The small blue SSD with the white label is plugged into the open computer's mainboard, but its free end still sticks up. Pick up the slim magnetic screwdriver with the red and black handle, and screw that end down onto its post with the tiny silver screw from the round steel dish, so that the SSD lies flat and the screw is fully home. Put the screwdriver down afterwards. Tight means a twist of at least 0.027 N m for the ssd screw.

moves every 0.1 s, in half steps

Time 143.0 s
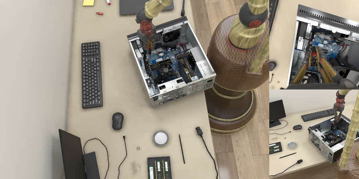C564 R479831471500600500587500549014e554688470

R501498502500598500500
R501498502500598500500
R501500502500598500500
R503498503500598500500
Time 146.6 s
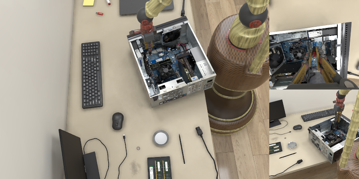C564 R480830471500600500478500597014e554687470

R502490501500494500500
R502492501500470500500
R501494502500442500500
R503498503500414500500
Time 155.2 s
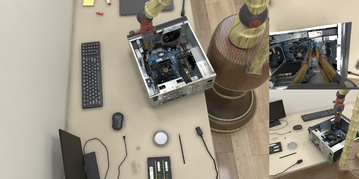C564 R480831471500600500478500598014e552686470

R502492501
Re515516500
R503490503499496502500
R503492503499472502500
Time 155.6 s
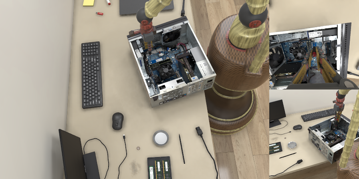C564 R480830471500600500477500597014e554687470

R503494503500442500500
R501498502500414500500
R503498503500396500500
R503498503500388500500
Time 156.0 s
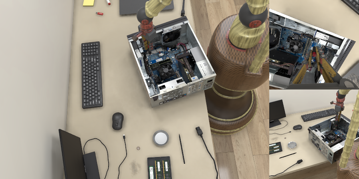C564 R480830472500600500429500570014e554687470

R503496503498386499500
R503496503498384499500
R503496505498384499500
R503498503500384500500
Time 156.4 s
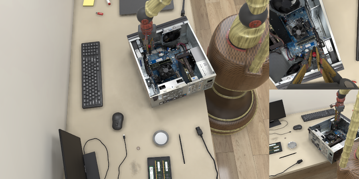C564 R480830472500600500400500496014e554687470

R501498502500386500500
R501496502500386500500
R499496502498384499500
R499496502498384499500
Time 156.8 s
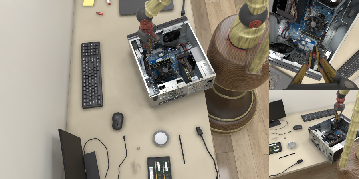C564 R479830472501600500435500424014e554687470

R499498502498384501500
R501498502499384502500
R502496501500386500500
R502496501500386500500
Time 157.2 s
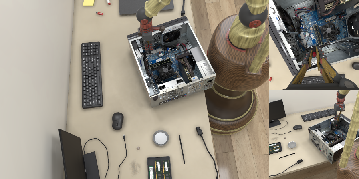C564 R479830472500600500512500401014e553687470

R500496500500384500500
R502498501500384500500
R502496499500384500500
R502498499498384499500
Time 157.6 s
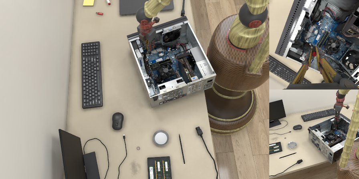C564 R479830472500600501581500442014e553687470

R502496501498384499500
R502496501498386499500
R502496501499386502500
R504498499499384502500
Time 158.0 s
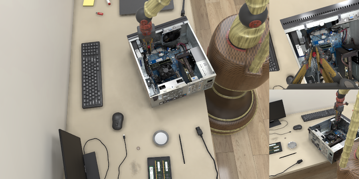C564 R479830472500600500598500520014e553687470

R504498499500384500500
R504496501498386499500
R504496501498390499500
R504496501500414500500
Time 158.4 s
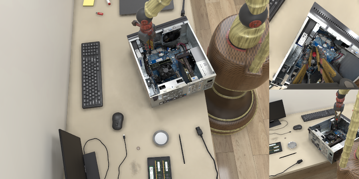C564 R479830471500600500553500585014e553687470

R504496501499446502500
R504496501499474502500
Re504518501
Re502518501
